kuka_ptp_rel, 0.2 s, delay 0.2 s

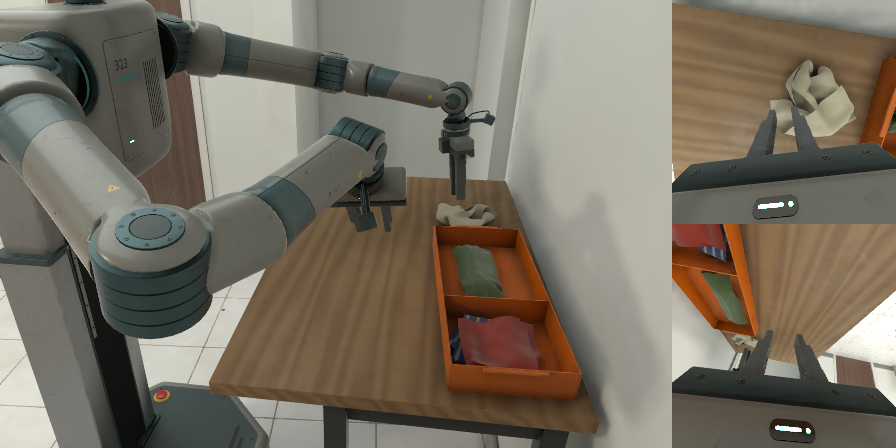R joints 72 44 -77 114 90 -57 -26, 564 -50 198, 7 64 -77, -100 1 -8, 40. L joints 71 41 -76 57 -104 77 31, 763 440 60, 12 -1 -99, 26 -96 4, 28. Torso joints 773. Base. Camera 615 -899 625, -12 88 -45, 99 14 -1

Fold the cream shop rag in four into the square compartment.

L: PTP_REL {A1 -0.78, A2 -0.40, A3 -0.01, A4 -0.90, A5 -0.01, A6 -1.12, A7 -0.97}
